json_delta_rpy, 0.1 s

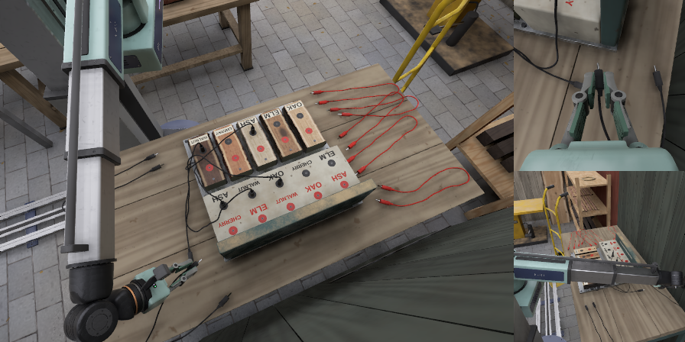R 200 -740 898, 61 36 -70, 51 -86 0, 12. Base. Camera 373 -808 1606, 5 41 -91, 99 -13 -1

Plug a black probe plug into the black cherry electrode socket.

{"arm": {"position": {"x": 1.0, "y": 17.4, "z": 14.2}, "rotation": {"roll": -1.3, "pitch": 1.8, "yaw": 0.1}, "grip": 0.00}}
